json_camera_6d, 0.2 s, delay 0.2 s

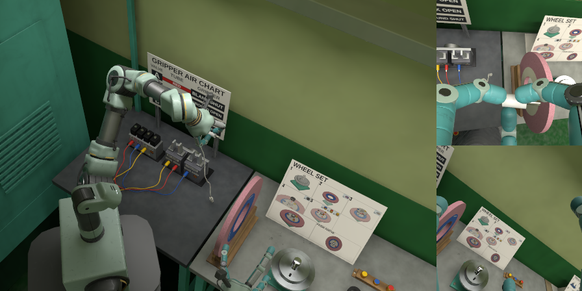R 94 306 1121, 42 -62 66, 91 30 -30, 142, tips 0 -82 147, 71 41 147, -71 41 147. L -23 -44 1432, 36 28 89, 93 -15 -33, 14, tips 0 16 132, 11 -6 133, -15 -9 132. Base. Camera 1637, 9 -63 -77
{"right": {"position": [0.094, 0.306, 1.121], "rotation": [0.006, -0.725, -0.688, 0.906, 0.295, -0.304], "gripper": 0.142, "thumb": [0.000, -0.082, 0.147], "index": [0.071, 0.041, 0.147], "middle": [-0.071, 0.041, 0.147]}, "left": {"position": [-0.023, -0.044, 1.432], "rotation": [-0.041, -0.948, 0.317, 0.932, -0.150, -0.329], "gripper": 0.014, "thumb": [0.000, 0.016, 0.132], "index": [0.011, -0.006, 0.133], "middle": [-0.015, -0.009, 0.132]}, "base": [0.000, 0.000, 0.000]}

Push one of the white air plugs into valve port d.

{"right": {"position": [0.094, 0.307, 1.121], "rotation": [0.006, -0.726, -0.688, 0.906, 0.295, -0.303], "gripper": 0.142, "thumb": [0.000, -0.082, 0.147], "index": [0.071, 0.041, 0.147], "middle": [-0.071, 0.041, 0.147]}, "left": {"position": [-0.011, -0.035, 1.424], "rotation": [-0.007, -0.947, 0.322, 0.926, -0.127, -0.355], "gripper": 0.000, "thumb": [0.000, 0.015, 0.131], "index": [0.006, -0.007, 0.130], "middle": [-0.005, -0.005, 0.125]}, "base": [-0.001, -0.001, 0.027]}
